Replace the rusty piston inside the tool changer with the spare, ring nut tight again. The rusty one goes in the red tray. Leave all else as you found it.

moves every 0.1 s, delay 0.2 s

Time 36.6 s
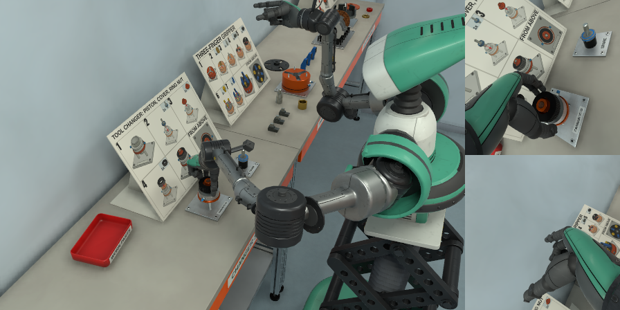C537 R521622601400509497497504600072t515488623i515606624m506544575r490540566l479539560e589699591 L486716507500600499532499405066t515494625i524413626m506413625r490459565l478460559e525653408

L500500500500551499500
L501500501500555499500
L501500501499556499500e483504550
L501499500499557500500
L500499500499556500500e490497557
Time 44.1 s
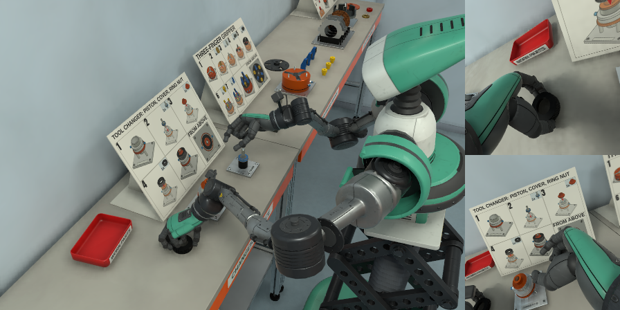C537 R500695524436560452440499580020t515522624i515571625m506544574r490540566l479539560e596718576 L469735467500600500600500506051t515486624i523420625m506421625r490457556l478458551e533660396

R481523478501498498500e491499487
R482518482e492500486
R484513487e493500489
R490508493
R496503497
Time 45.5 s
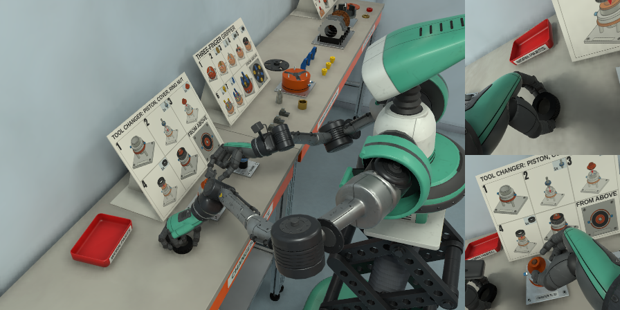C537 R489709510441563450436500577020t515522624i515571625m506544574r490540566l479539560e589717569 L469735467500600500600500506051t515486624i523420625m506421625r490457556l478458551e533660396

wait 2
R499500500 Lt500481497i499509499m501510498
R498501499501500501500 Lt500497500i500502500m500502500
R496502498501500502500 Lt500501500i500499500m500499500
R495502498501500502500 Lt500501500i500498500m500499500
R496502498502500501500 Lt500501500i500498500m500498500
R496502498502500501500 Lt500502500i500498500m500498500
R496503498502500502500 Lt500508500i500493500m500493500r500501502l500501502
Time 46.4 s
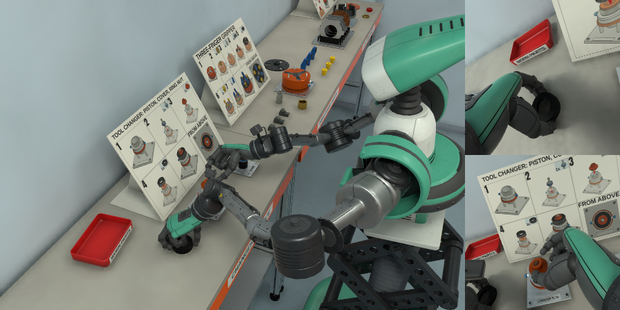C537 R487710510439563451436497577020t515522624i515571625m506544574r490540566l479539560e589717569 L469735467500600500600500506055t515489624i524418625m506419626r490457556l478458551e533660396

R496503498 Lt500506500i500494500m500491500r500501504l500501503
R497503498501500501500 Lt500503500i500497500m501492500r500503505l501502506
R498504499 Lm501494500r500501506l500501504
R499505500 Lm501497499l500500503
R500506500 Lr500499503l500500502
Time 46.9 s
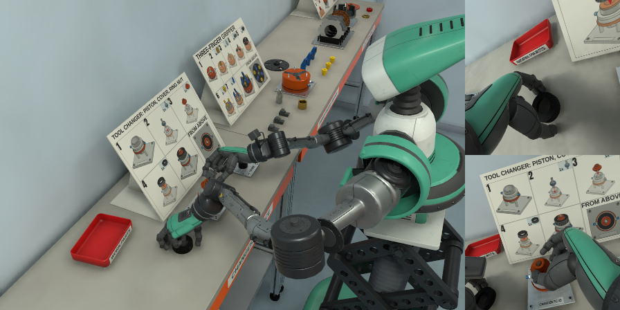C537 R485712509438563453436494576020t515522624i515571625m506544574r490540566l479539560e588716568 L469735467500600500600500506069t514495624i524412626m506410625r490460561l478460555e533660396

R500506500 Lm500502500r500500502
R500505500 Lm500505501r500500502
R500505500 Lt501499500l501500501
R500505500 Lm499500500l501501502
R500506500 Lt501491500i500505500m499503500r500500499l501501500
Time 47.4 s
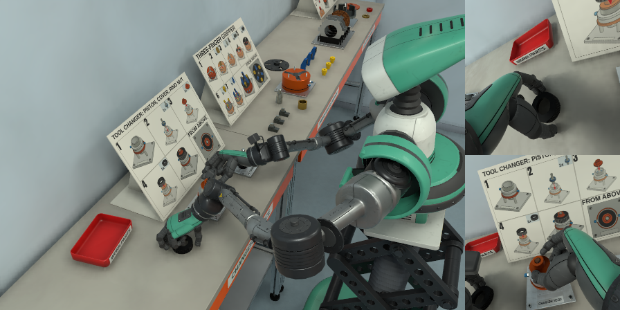C537 R485715509438563453436493576020t515522624i515571625m506544574r490540566l479539560e589717567 L469735467500600500600500506068t515494624i524412626m507410625r490460565l478460558e533660396

R500499500t499500501 Lt500499500i500501500m500501500r500500501l500500501
Lt500502500i500499500
hold
Rt499501500
hold
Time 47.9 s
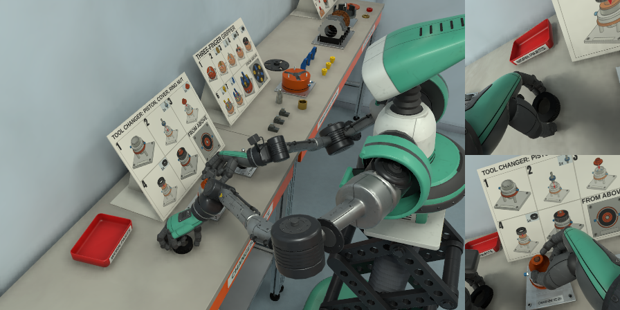C537 R485715509438563453436494576021t515521625i515571625m506544574r490540566l479539560e589718567 L469735467500600500600500506065t515492625i524413626m506413625r490459566l479461560e533660396

hold
R500498501498500498500t500502499i500496500
R499496501495500496500i500491500
R499496500496500497500t500501500i501488500
R500498500t500504500i500498500l500500499 L500498500
Rt500510499i500496498m500500498r500500498l500500498 L500488500
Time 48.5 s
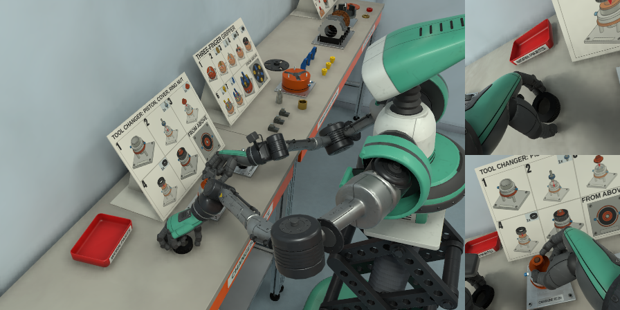C537 R485715509440563451436498577018t515523624i515568626m506544574r490540566l479539560e589717567 L469735467500600500600500506066t515494624i524413626m506413625r490459567l479461560e533660396

Rt500514497i501492496m500500497r500500497l501500497 L500477500
Rt501513496i502489496m500500497r500500497 L501469500
Rt501513497i502488497m500500497r500500497l501501497 L501466500
Rm500500497r500500497 L501466500
R500498500m500500497r500500497l500500498 L500467500
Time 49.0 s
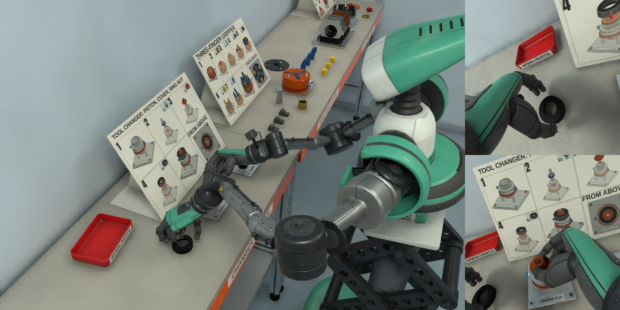C537 R485714509440563450436500577009t515529624i516563624m507544572r490540563l479539557e589717567 L469727466500600500600500506066t515494624i524413626m507413625r490459567l479461560e535659394

R500488500m500500497r500500497l500500498 L500470500
R500477500m500500497l500500498 L500475500
R501471500m500500497r500501497l500501498 L500486500
R501469501e488488500 L500495500
R503468505500502500500m500500497l500501498e488488502
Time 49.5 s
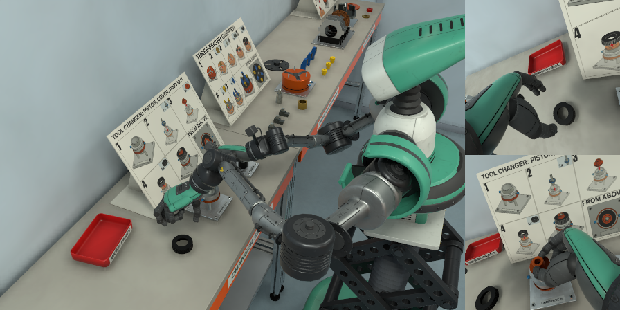C537 R485710509440563450436500577009t515529624i516563625m507544567r490540559l479540554e587716566 L469710466500600500600500506066t515494624i524413626m507413625r490459567l479461560e537657393

R507470513500504500500r499501499e492491504
R516481526500508500500e503499510
R524491539500513500500e513505516
R528499546500515500500m500501499r500502499e519509519
R528502548500516500500e521509519
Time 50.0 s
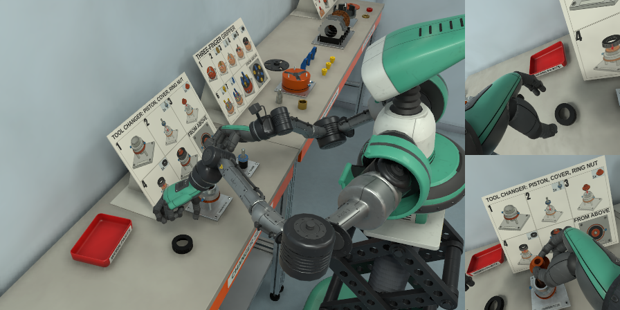C537 R488695515437563454441500581009t515529624i516563625m507544563r490541557l478541551e584712568 L469709466500600500600500506066t515494624i524413626m507413625r490459567l479461560e537657393

R527502548500516500500e521508518
R527502547500516499500e521506518 L500500500
R527502547500516499500e522505518
R527501548500516500500e523504518
R527502548500516500500e523504517
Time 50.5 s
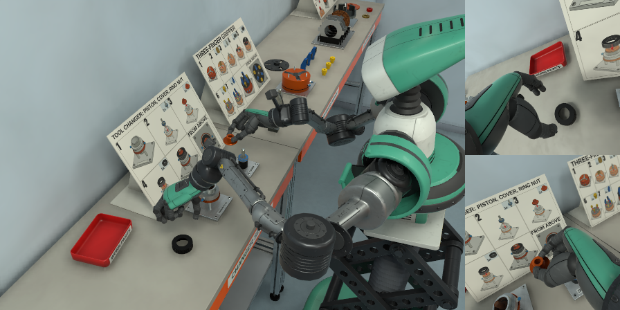C537 R503695541427563473466500594009t515529624i516563625m507545562r490543556l478541551e595716578 L469709466500600500600500506066t515494624i524413626m507413625r490459567l479461560e537657393

R527502548500516500500e523503516
R527502547500516500500e524501516
R527502547500516500500e524499516 L501499502
R527502548500516499500e524499515 L505496511500500501500e495493506
R526502548500516499500e524498513 L510492523500500502500e490489511
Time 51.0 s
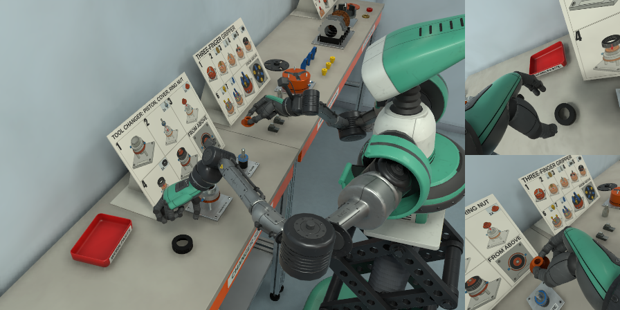C537 R517696567422562495493500600009t515530624i516563625m507545562r490543556l478541551e607718588 L469709467500600500600500506066t515494624i524413626m507413625r490459567l479461560e537657393

R526501548500517500500e525497512 L514487536500500503500e485485519
R527501548501517500500e525496512 L518486545500501503500e480483527
R526502548501516500500e524496511 L520484549500501503500e479481532
R526502547500516500500e523496510 L520484550500501503500e480481536
R525501546500516500500e522495509 L520484549500501504500e481482539
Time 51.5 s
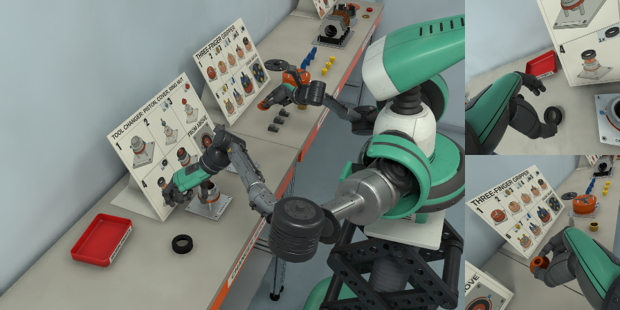C537 R532696593424563518523500597009t515530624i516563625m507545562r490543556l478541551e621717595 L474705480496600500600504506066t515494624i524413626m507413625r490459567l479461560e531651401

R524501544500515499500e520494507 L519485546500500503500e484483539
R520501536500512499500e515495505 L515488536500500502500e489487533
R514500524500509500500e510497503 L510491525500501502500e494491523
R507500512 L505496512
hold
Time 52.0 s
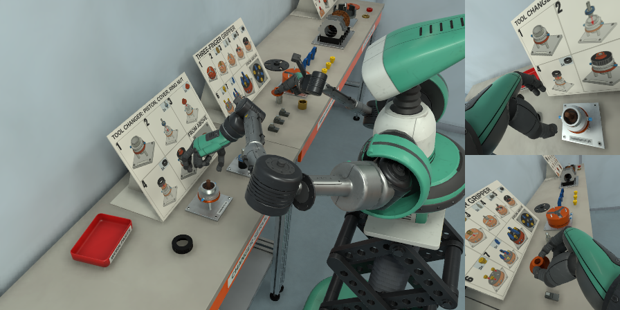C537 R545697617432563536547500588009t515530624i516563625m507545562r490543556l478541551e632714599 L484697504491600499599509505066t515494624i524413626m507413625r490459567l479461560e522641420

Rt502512497
hold
L501501500t500498500i500502500m500503500
L501508500t500492500i500508500m500508500
L500516500t500488500i500511500m500512500
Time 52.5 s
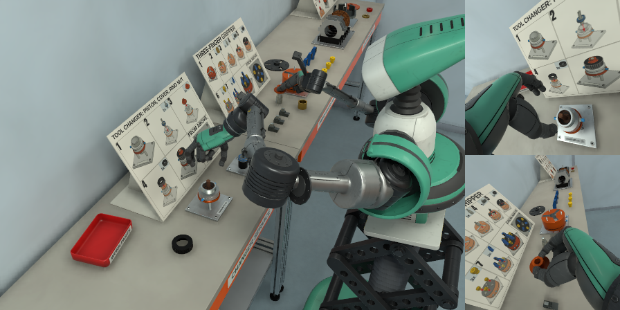C537 R547697620433563539551500586009t516530624i516563625m507545562r490543556l478541551e634714599 L486696507490599500599510504066t515494624i524413626m507413625r490459567l479461560e521640423

L500521499t500489500i500512500m500512500
L500522499t500490500i500512500m500511500
L500521499t500492500i500506500m500506500
L500520499t500497500i500504500m500504500
L501518500t500497500e498504504
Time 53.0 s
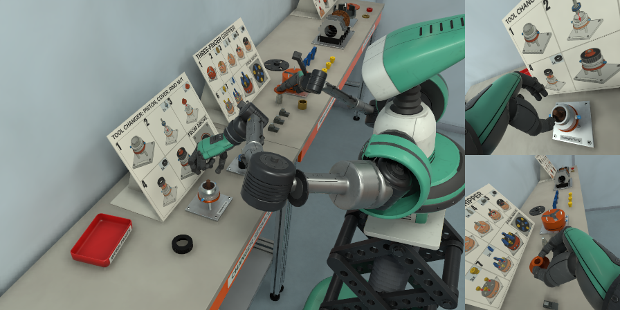C537 R547697620433563539551500586009t516530624i516563625m507545562r490543556l478541551e634714599 L486705507490599500599510504038t515481625i524428626m506428626r490459567l479461560e520644424

L501515500t500497499i500504499m500503499r500500499l500500499
L500511500t500498500i500501500m500501500l500501500
L500509499
Lm500499500
hold
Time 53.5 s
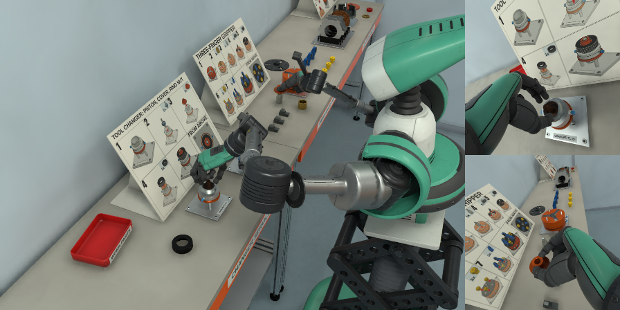C537 R547697620433563539551500586009t516530624i516563625m507545562r490543556l478541551e634714599 L486713507490599500599510504027t515475624i524433625m506433625r490459566l479461559e519647425

hold
Lt500494500i500506500m500505500
L500500500
Lt500499500i500506500m500505500
Li500506500m500505500
Li500506500m500505500
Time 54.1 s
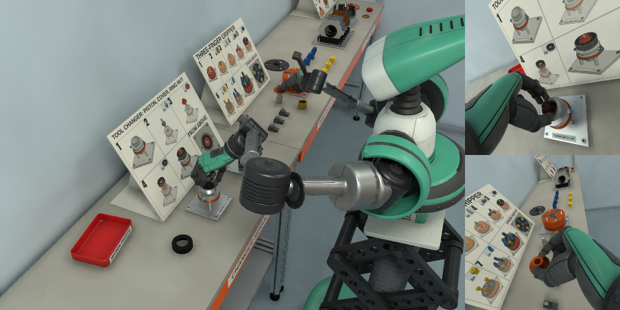C537 R547697620433563539551500586009t516530624i516563625m507545562r490543556l478541551e634714599 L486715507490599500599510504022t515473625i524436626m506436625r490459566l478461560e519647425

Li500506499m500505500
Li500507500m500505500
Li500506500m500505500
Li499500500m500505500
Lt500496499i499500499m500503500
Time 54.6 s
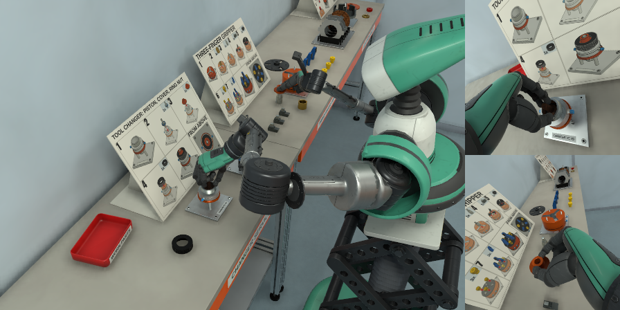C537 R547697620433563539551500586009t516530624i516563625m507545562r490543556l478541551e634714599 L486715507490599500599510504015t515474625i524445626m506443625r490459566l478461560e519647425

Lt500491498i499505498m500501499l500499499
Lt501487497i499509498m499502498r500500497l501499498
Lt501482496i498510497m499505497l501499497
Lr500500497
Lr500500497l500500498
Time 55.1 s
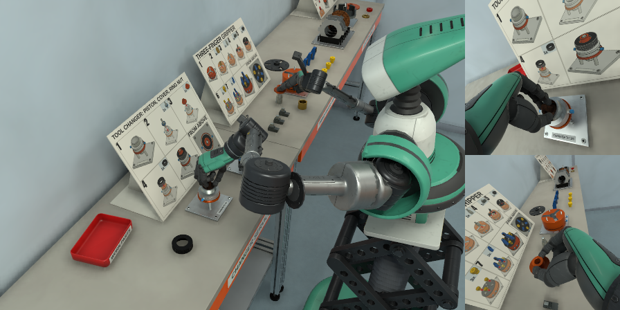C537 R547697620433563539551500586009t516530624i516563625m507545562r490543556l478541551e634714599 L486715507490599500599510504011t515473625i524447626m506447625r490459565l479461559e519647425

Lt502483495l500500498
Lr500500497l500500498
Lr499500497l501499498
Ll500499498
Lr500499497l500499498
Lr500499498l500500498
Ll500499498
Lr500499499
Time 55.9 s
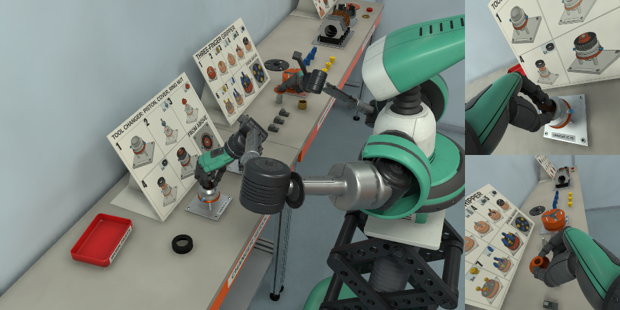C537 R547697620433563539551500586009t516530624i516563625m507545562r490543556l478541551e634714599 L486715507490600500599510504009t515472625i524448626m506448624r490459557l478459553e519647425

hold
Lr500499499
Lr499499499
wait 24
L499499499500499501500
L499499499500497501500
L499499500500495500500
L499499500500495500500
L499493499500496501500
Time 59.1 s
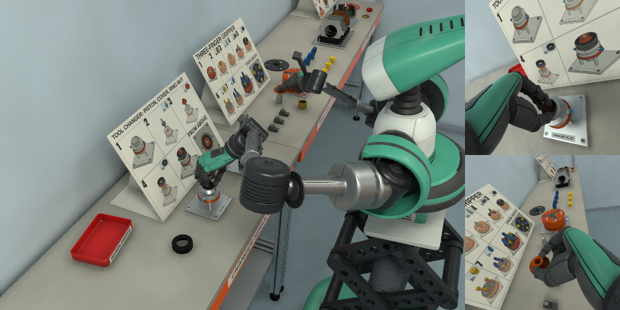C537 R547697620433563539551500586009t516530624i516563625m507545562r490543556l478541551e634714599 L486715507490599500599510506009t514472625i524448626m506448624r490457556l478458551e518647425

L499481499
L500469500t502487496i498509497m500505498e504488498
L501462500e506483496
L497461496501499500500i497509497
L490463491504496502500m500506497
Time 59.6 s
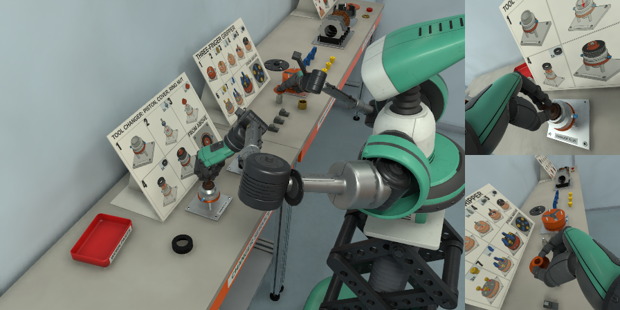C537 R547697620433563539551500586009t516530624i516563625m507545562r490543556l478541551e634714599 L486708507489599499599511511002t515466623i524449626m506448624r490457556l478458551e519645426

L480475483508493504500
L469493474513490507500
L462507468516487508500e509518469
L460512466516486509500e510517471
L460513466516486509500e510518474
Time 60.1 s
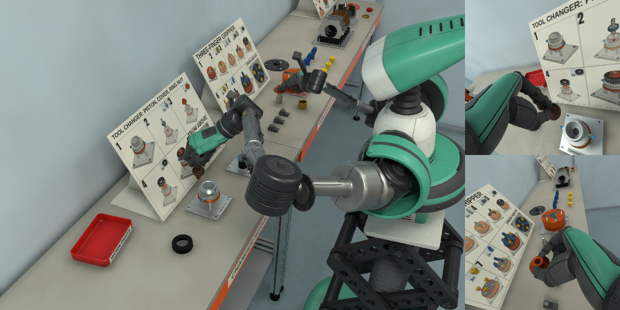C537 R547697620433563539551500586009t516530624i516563625m507545562r490543556l478541551e634714599 L477694501483598509596514522002t514466624i524451625m506448625r490457556l478458551e523643417

L461513467516486510500e510517477
L461514467516486510500
Rt500512496 L461513468517487510500
L460513467517486509500
L461514467516486509500
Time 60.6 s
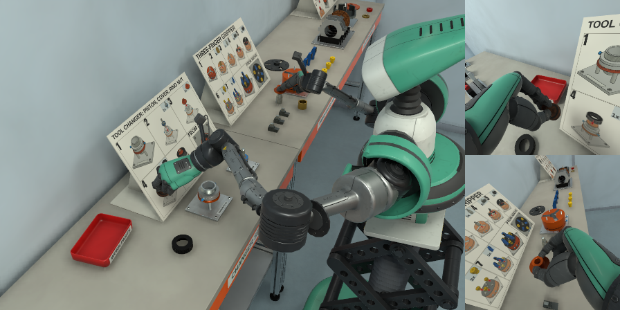C537 R547697620433563539551500586009t516530624i516563625m507545562r490543556l478541551e634714599 L455700485463588531584518551002t514466624i524451625m506448625r490457556l478458551e528653404

L461513469516486510500e500508499
L462513470516487510500
L467510474514489509500
L475509480511491506500
L485504489507494504500
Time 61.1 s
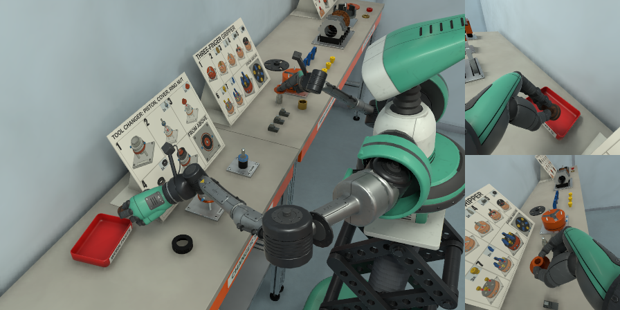C537 R547697620433563539551500586009t515530624i516563625m507545562r490543556l478541551e634714599 L432707468441568543566511574002t514466624i524451625m506448625r490457556l478458551e529659401

L494501495
hold
hold
hold
L496508504
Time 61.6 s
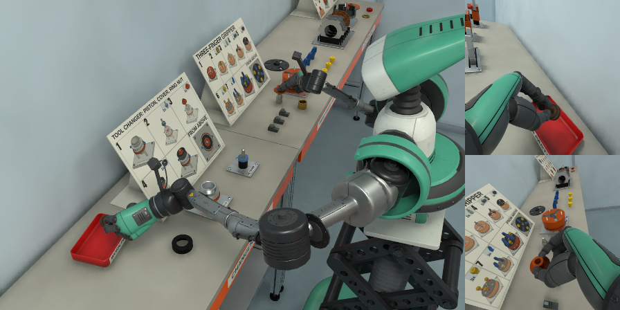C537 R547697620433563539551500586009t515530624i516563625m507545562r490543556l478541551e634714599 L425709462433560544558506581002t514467624i524451625m506448625r490457556l478458551e528661402

L490517507
L486524509
L485527509
Rt502512497 L489526507
L493523505e494515512
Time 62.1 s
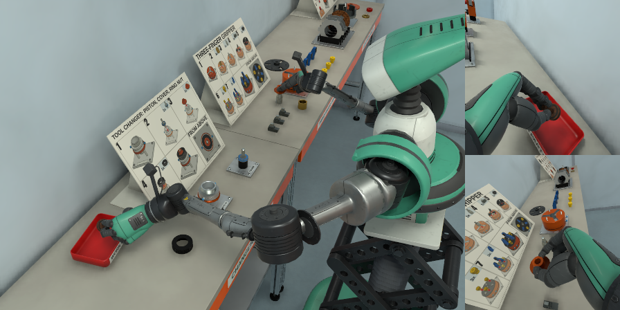C537 R547697620433563539551500586009t515530624i516563625m507545562r490543556l478541551e634714599 L420718465433560544559506581002t514467624i524451625m506448625r490457556l478458551e525663407

L497518502i498507497m499507496e497515507
L499513500e499512503
L500506500
Lt503486496i499504499m500506497
hold
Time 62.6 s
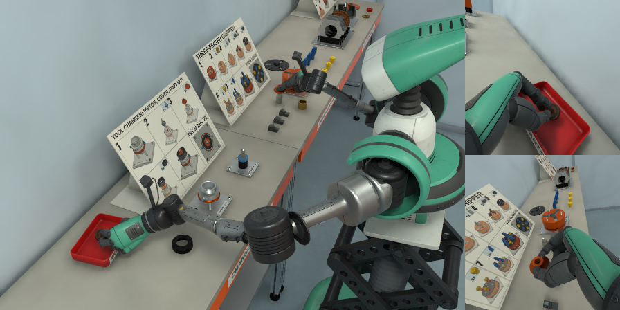C537 R547697620433563539551500586009t515530624i516563625m507545562r490543556l478541551e634714599 L417728467433560544558506581002t514467624i524453625m506449624r490457556l478458551e522670413

hold
hold
hold
Lt501493498i499502499m499503498
L501499500t500501500i500499500m500501500
Lm500499500e502504498
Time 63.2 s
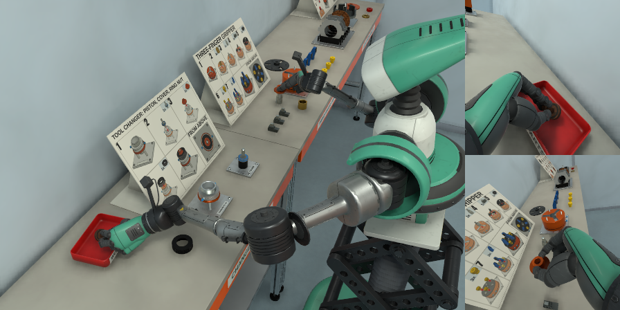C537 R547697620433563539551500586009t515530624i516563625m507545562r490543556l478541551e634714599 L417728467433560544558506581002t514467624i524452625m507449624r490457556l478458551e522671413

L501498499t500501500i500498501m501498500
L501498498t501501500i501496502m500497500
L502496499t501501500i501494502m500497500
L505486497t501508500i501487501m500488500r500501504l501502502
L509475495t501512500i500480501m500484500r500501503l501502503
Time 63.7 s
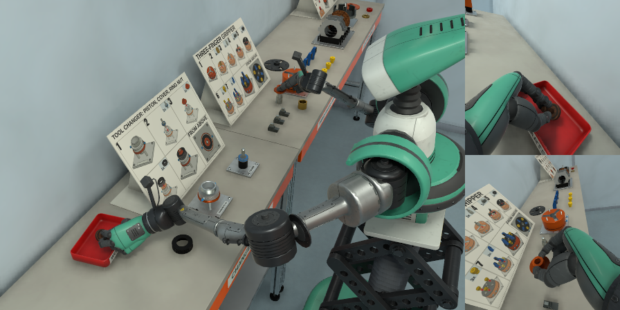C537 R547697620433563539551500586009t515530624i516563625m507545562r490543556l478541551e634714599 L418728467433560544558506581007t514470624i524451625m507446625r490457556l478458551e522671412

L517464497498502499500t501509500i500484500r500502506l501502506
L523458504496504499500t500502500i499490499r500501504
L529465518492509498500t500498500l500501503
L533477532489513496500t500496500i499499499r500500502l500500502
L534485540487514495500r500500502e499490501
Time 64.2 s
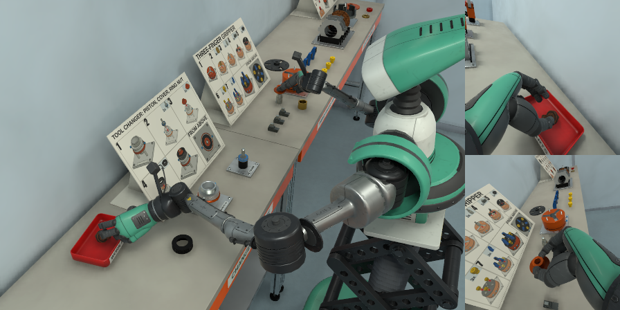C537 R547697620433563539551500586009t515530624i516563625m507545562r490543556l478541551e634714599 L424713466435562544561508579036t515481624i525430626m507430625r490459562l479461557e527667404

L534488543487515495500r500500502l501500502e496490505
L535489543487515495500r500500502e493491510
L536489543487515495500e492491512
L535489543487515495500m500500501e491490515
L535490543487514496500e489490520
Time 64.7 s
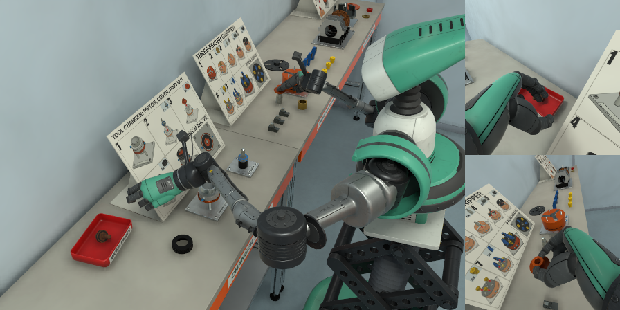C537 R547697620433563539551500586009t515530624i516563625m507545562r490543556l478541551e634714599 L443705486451576543579518558033t515477624i524429625m507429625r490459565l479461559e526662405

L536492542488514496500e489489521
L538494542488514495500
L537495541488513496500
L538496541488513496500
L539497541489512496500e490487533
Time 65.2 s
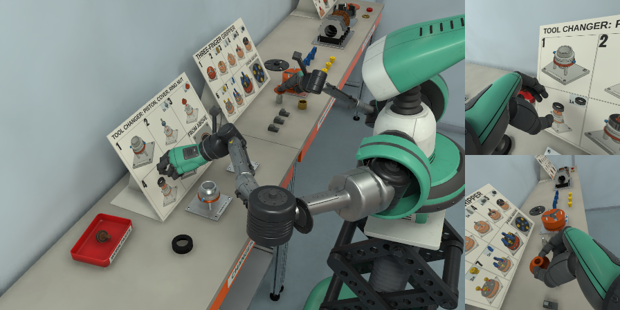C537 R547697620433563539551500586009t515530624i516563625m507545562r490543556l478541551e634714599 L464701508467588534593522531033t515477624i524429625m507429626r490459565l479461560e521657415

L539498540490512496500e492486536
L539500540490512496500e493490538
L540501539490511496500e495491541
L540503539490511497500e497492543
L540500539491511497500
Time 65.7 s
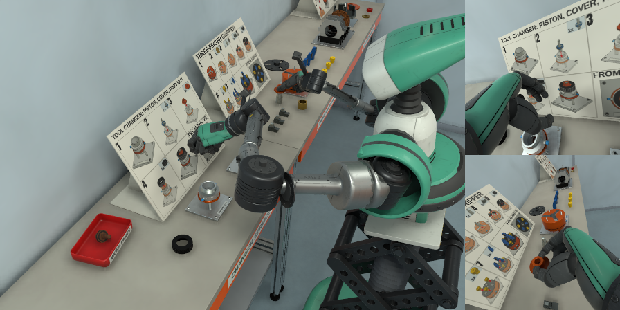C537 R547697620433563539551500586009t515530624i516563625m507545562r490543556l478541551e634713599 L485700529480596521598520504033t515477624i524429625m507429626r490459565l479461560e516651433

L541503538490511496500
L539501537491510497500
L531502529493508498500e506496535
L521501520495506498500e506496525
L511500510
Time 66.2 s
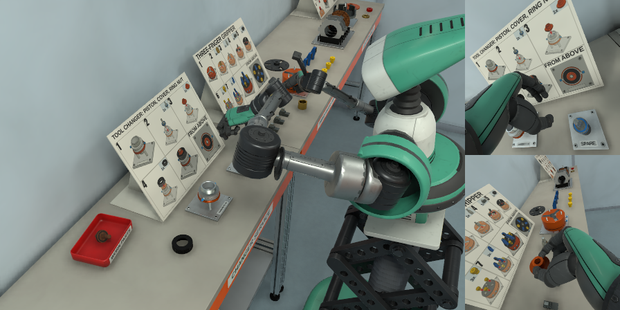C537 R547697620433563539551500586009t515530624i516563625m507545562r490543556l478541551e634714599 L507701548488599506597513482033t515477624i524429625m507429626r490459565l479461560e516648457

hold
hold
hold
hold
hold
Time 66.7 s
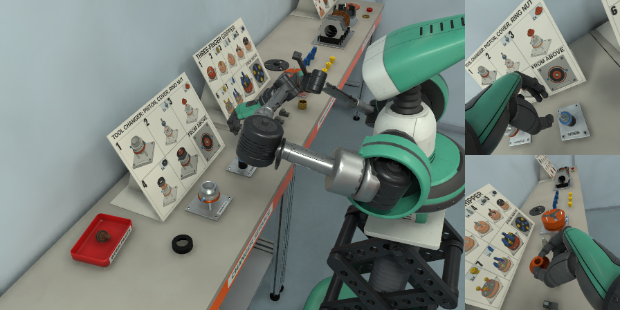C537 R547697620433563539551500586009t515530624i516563625m507545562r490543556l478541551e634714599 L513702553490599502597510476033t515477624i524429625m507429626r490459565l479461560e518647464

L500510499t500499500i500501500m500502499
L499520498t500494499i500503499m500504499r500500499l500500499
L499529498t500499500i500501500m500501500r500500501l500499500
L500531499t500495499i500503499m500503499r500500499l500500499
L501526499t500501500i500500501m500500501r500500501l500500501e499509502
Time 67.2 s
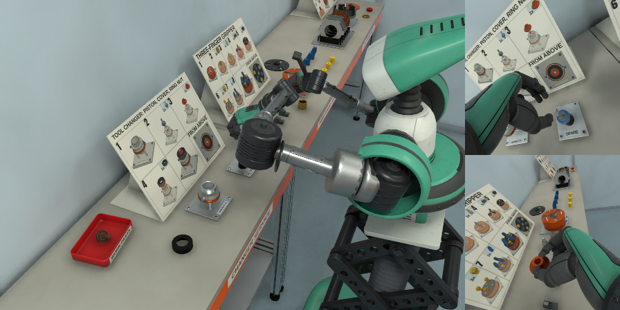C537 R547697620433563539551500586009t515530624i516563625m507545562r490543556l478541551e634714599 L512707553490599503597510476027t515474624i524431625m507432625r490459565l479461559e517649464

L500518499t500497500i500501500m500502500l501500500
L500512500t500502501i500499501m500499501l500500501
L500509500m500499500
hold
L500501500
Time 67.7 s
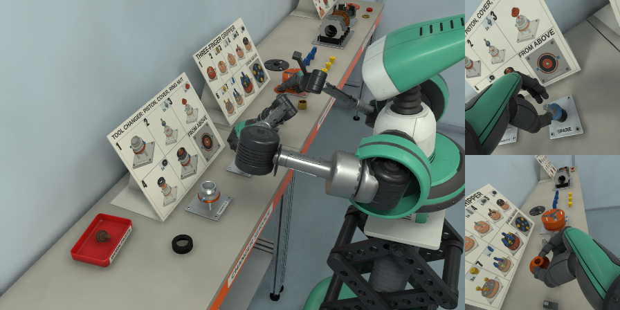C537 R547697620433563539551500586009t515530624i516563625m507545562r490543556l478541551e634714599 L512719553490599503597510476026t515473624i524432626m507433625r490459566l479461560e516655465

Lt500501500
hold
Lt500497500i500505500m500503500
Lt500495500i500507500m500505500
Lt500495500i500507500m500505500
Lt500495500i500507499m500505500
Lt500496500i500507499m500505500
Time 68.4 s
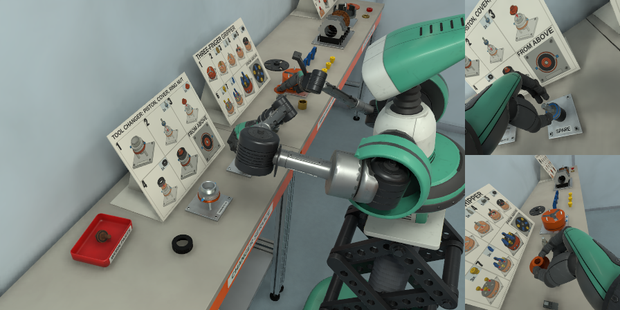C537 R547697620433563539551500586009t515530624i516563625m507545562r490543556l478541551e634714599 L512720553490599503597510476022t515472624i524435626m507434625r490459566l478461560e516655465

Lt500496500i500506500m500506500
Lt500495500i500505500m500506500
Lt500499500i500505500m500506500
Lt500501500i500502500m500506500
Lt500496499i499502499m500501499
